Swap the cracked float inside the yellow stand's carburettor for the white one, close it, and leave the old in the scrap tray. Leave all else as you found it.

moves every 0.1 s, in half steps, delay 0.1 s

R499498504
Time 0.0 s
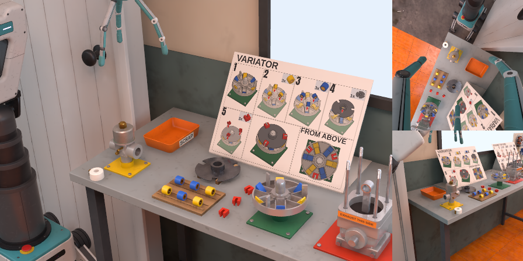C528 R446648654500600500564500577175t500404700i583548700m417548700e365590613

R496508502500512500500t500506500i495497500m505497500
R493524500500530500500t500512500i490494500m510494500
R488542496500554500500t500511500i490494500m510494500
R485552497500576500500t500511500i491495500m509495500e481492489
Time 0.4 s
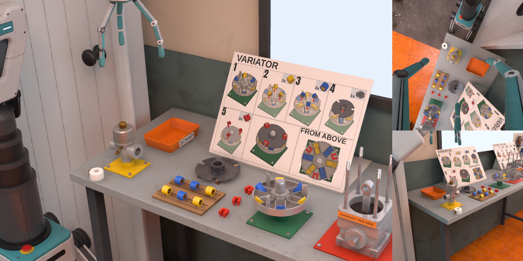C528 R445652653500600500573500568156t500416700i573542700m427542700e364590611

R484554495500590500500t500511500i490495500m510495500e479486492
R484552495500596500500t500511500i491495500m509495500e480482498
R485550497500596500500t500511500i491495500m509495500e482482501
R487548498500598500500t500511500i491494500m509494500e484480505
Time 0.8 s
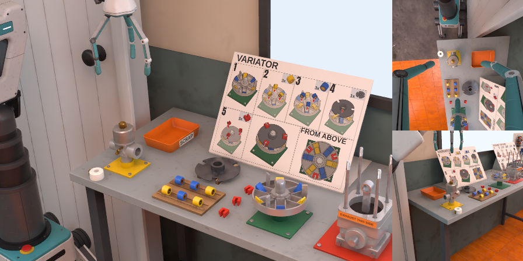C528 R443660652500600500597500524128t500430700i561536700m439536700e361587611

R488546496500598500500t500511500i491494500m509494500e487480508
R487544498500598500500t500511500i490494500m510494500e487480511
R488542496500598500500t500511500i490495500m510495500e489478515
R490542497500598500500t500511500i490495500m510495500
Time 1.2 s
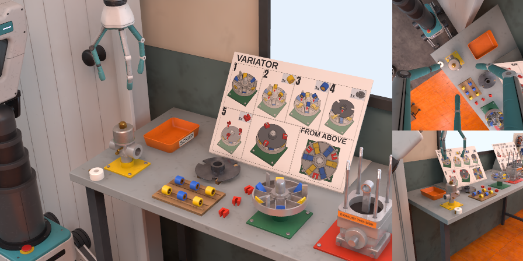C528 R441668651500600500595500469098t500446700i548528700m452528700e358583613

R490542497500598500500t500512500i490494500m510494500
R490544500500598500500t500512500i490494500m510494500e495478524
R490546500500598500500t500512500i490494500m510494500e496476529
R491548499500598500500t500512500i489494500m511494500e500476534
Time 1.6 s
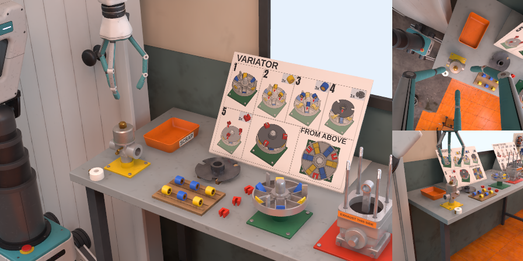C528 R439676651500600500565500424067t500462700i535520700m465520700e357579617

R490550497500598500500t500513500i489494500m511494500
R490554497500598500500t500512500i489494500m511494500e508492520
R491556499500592500500t500506500i495497500m505497500e513502509
R494556501500580500500t500503500i495497500m505497500e516506509
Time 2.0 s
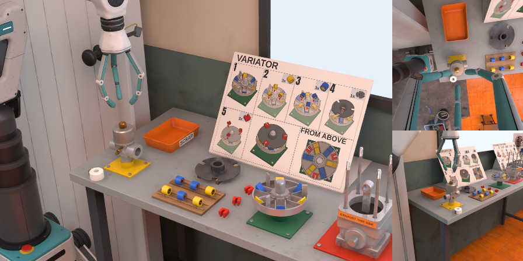C528 R438684650500600500517500401038t500477700i523513700m477513700e358577621

R496544502498558499500t500506498i494496498m506496498e515504511
R499526502498534499500t500515495i482490494m518490494e511502508
Rt500503499i496497499m504497499
Rt500493502i505503502m495503502
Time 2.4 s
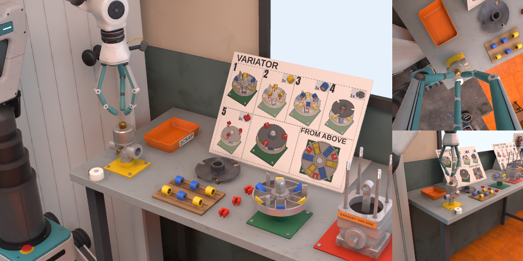C528 R438690650500600500491500400011t500488697i510506696m490506696e359577623

hold
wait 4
R499498504
R498496506
hold
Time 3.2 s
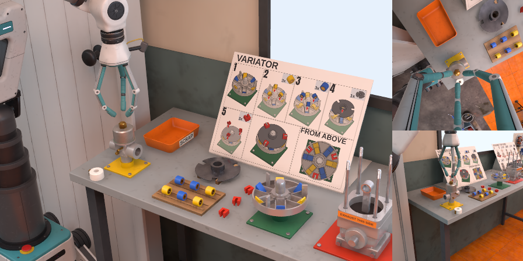C528 R437690649500600500491500400030t500478699i518511699m481511699e359577623

hold
hold
R499500504
R499512504t500503499i497498499m503498499
R498526503t500510497i488493496m512493496
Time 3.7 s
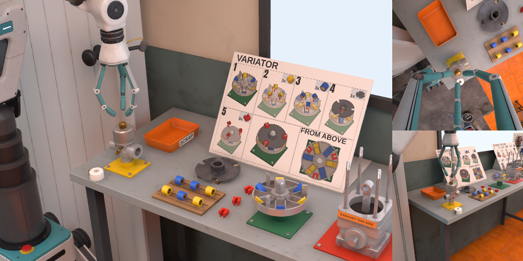C528 R437690650501600500491500400030t500479699i518511699m482511699e359576623

R498540503t500503499i496498499m504498499
R498546503t500496502i504503502m496503502
R498540503
R498528503
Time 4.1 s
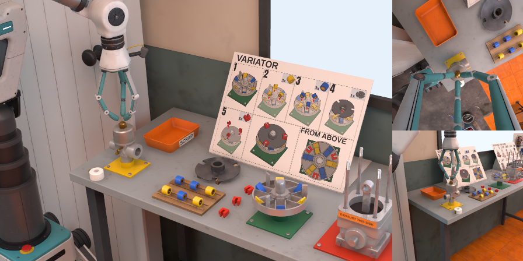C528 R437695650500600500491500400021t500482698i514508698m486508698e361578623

R499516504
Ri501500500m499500500
hold
hold
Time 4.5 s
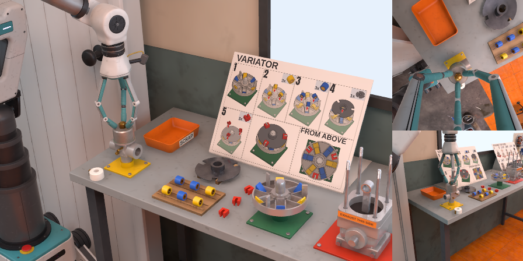C528 R437699650500600500491500400029t500479700i518511699m482511699e363579623

hold
Rt500506500i496497500m504498500
hold
Rt500506500i496498500m504498500
Rt500502500
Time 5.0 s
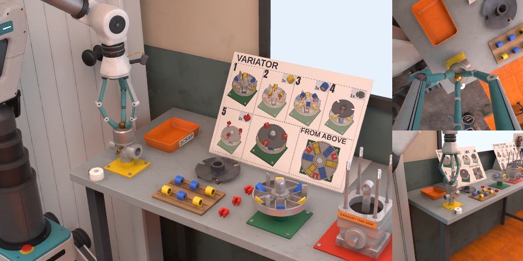C528 R437700650500600500491500400018t500486700i514508700m486508699e363579623

Rt500507497i492496497m508495497
R499498502t500512495i485491494m514492494
Rt500511496
Rt500512496i484490494m515491494
R499496502499496502500
R499496502499492502500i484491494
R499496502500480500500e501508491
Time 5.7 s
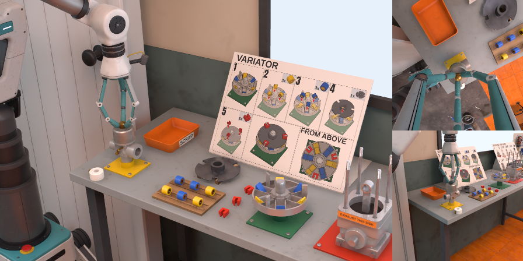C528 R437700650500600500493500400014t500488699i513507699m488507698e363580622

R499496502500466500500t500513496i483490493m516492494
R499496502500446500500t500512496i484491494m515492495
R499496502500428500500
R498496503500406500500t500514495i482489492m517491493e503538455
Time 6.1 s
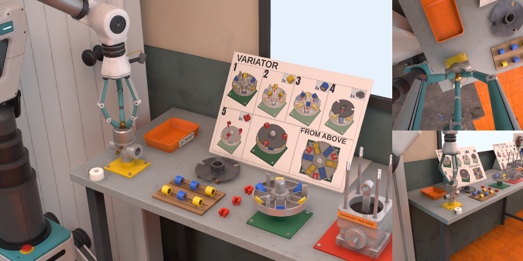C528 R437700650500600500518500402014t500488699i512507699m488506699e363582619

R498496503500386500500t500512496i485490494m515493494
R499498504500370500500e500546448
R500496503500364500500
R500496503500360500500e504554451
